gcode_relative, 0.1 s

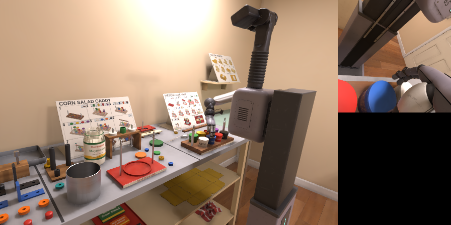R 315 -127 937, -1 0 -100, -69 73 0, 74, tips 13 -4 105, 20 83 105, 5 82 105, -8 34 55. Base. Camera -290 834 1317, 69 -68 -23, -69 -72 6

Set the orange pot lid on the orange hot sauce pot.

G91 G1 X-8.4 Y19.3 Z4.4 A-0.1 B0.1 C-3.9 S74.2
